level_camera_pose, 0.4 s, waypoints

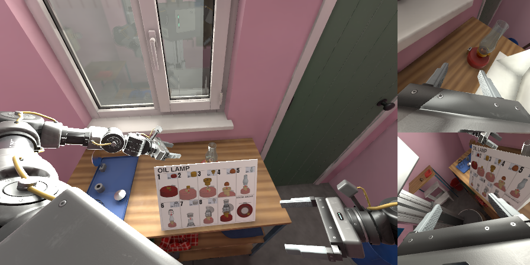R 223 438 135, -83 53 16, 33 24 91, 110. L -119 598 509, 64 65 41, 54 0 -84, 70. Base. Camera 1575, 0 68 73, 100 0 0
R556610284417553516533524591110 L470650377564565541554500416070 B500500500

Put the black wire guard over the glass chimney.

L432658367553569550569500427070
